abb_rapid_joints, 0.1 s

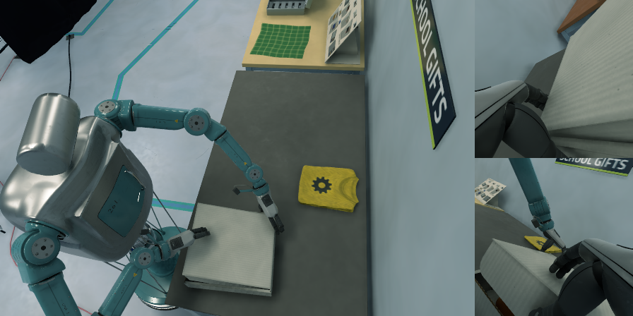R joints 35 45 -74 130 -5 -44 75, 370 -23 131, 19 47 -87, 84 39 39, 62, tips 16 7 124, 21 83 125, 5 84 125. L joints 87 15 -138 52 9 15 100, 617 116 45, 6 -11 -99, -70 71 -12, 96, tips 15 12 123, 21 -106 124, 4 -107 125. Torso joints 363. Base. Camera 755 -371 1230, -23 53 -82, 97 22 -13
T_ROB_R: MoveAbsJ [35.2,45.1,-74.2,129.5,-5.3,-44.5,74.9], vmax, fine, tool0;
T_ROB_R: g_MoveTo 62.1;
T_ROB_R: Set_thumb [16.4,6.6,124.5];
T_ROB_R: Set_index [21.0,83.1,125.4];
T_ROB_R: Set_middle [4.7,84.2,125.2];
T_ROB_L: MoveAbsJ [87.4,15.2,-137.9,51.7,9.4,14.6,99.6], vmax, fine, tool0;
T_ROB_L: g_MoveTo 96.0;
T_ROB_L: Set_thumb [15.1,12.4,122.9];
T_ROB_L: Set_index [20.7,-106.3,123.6];
T_ROB_L: Set_middle [4.3,-106.5,125.2];
Set_torso [362.8];
Set_base [0.0,0.0,0.0];

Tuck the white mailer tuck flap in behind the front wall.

T_ROB_R: MoveAbsJ [35.2,44.9,-74.1,128.9,-5.4,-44.0,74.9], vmax, fine, tool0;
T_ROB_R: g_MoveTo 44.8;
T_ROB_R: Set_thumb [15.2,14.6,124.5];
T_ROB_R: Set_index [21.0,79.5,125.4];
T_ROB_R: Set_middle [4.6,82.8,125.3];
T_ROB_L: MoveAbsJ [87.3,15.2,-137.8,51.7,9.4,14.6,99.5], vmax, fine, tool0;
T_ROB_L: Set_thumb [15.1,12.6,122.5];
T_ROB_L: Set_index [21.2,-103.8,124.1];
T_ROB_L: Set_middle [4.4,-106.0,125.0];
Set_base [-0.1,0.2,0.0];
